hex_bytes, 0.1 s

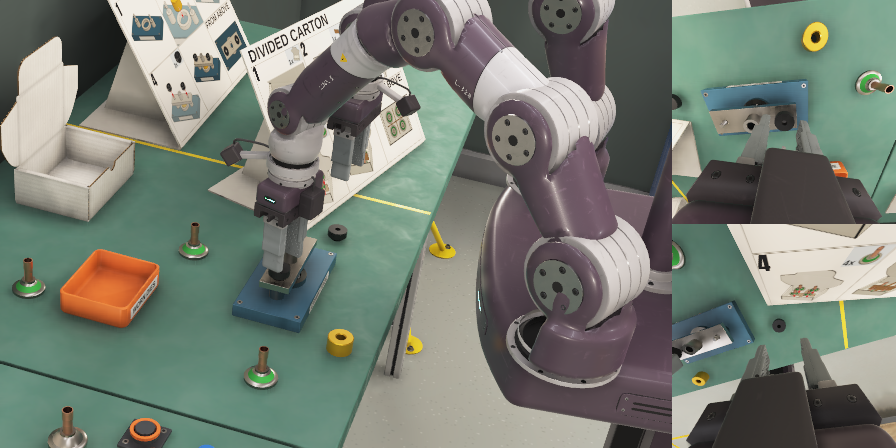R 118 819 1506, 1 100 0, 41 0 91, 46. L 30 856 1296, 1 100 -1, -52 0 -85, 39. Base. Camera 948, 6 52 85, 99 -12 0

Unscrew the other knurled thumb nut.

80080080080080080081B7FB8088667FD7F480094E800800800
